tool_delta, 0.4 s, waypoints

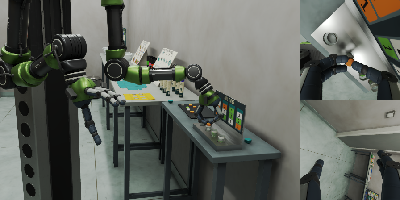R -107 254 731, 65 54 -54, 42 -84 -34, 126, tips 0 -75 146, 12 74 147, -12 74 147. L 271 431 1234, 6 100 -3, 85 -7 -52, 7, tips 0 12 129, 12 -12 131, -12 -12 130. Base. Camera 484, 1 26 97, 100 -3 0

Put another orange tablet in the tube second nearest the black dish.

R500500500i500500500m500500500 L500500501500500500497t500499500i500501500m500501500 B500500500
